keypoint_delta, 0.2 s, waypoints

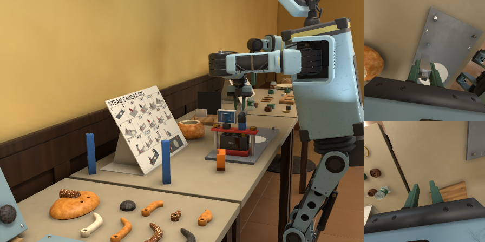R 392 318 2316, -1 100 0, -39 -1 -92, 27. L 270 405 1976, 1 100 0, 96 -1 -26, 23. Base. Camera 1376, 0 22 97, 100 2 0

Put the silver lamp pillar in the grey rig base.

R498499499503500500503501500 L522513531478499506523499498 B500499500
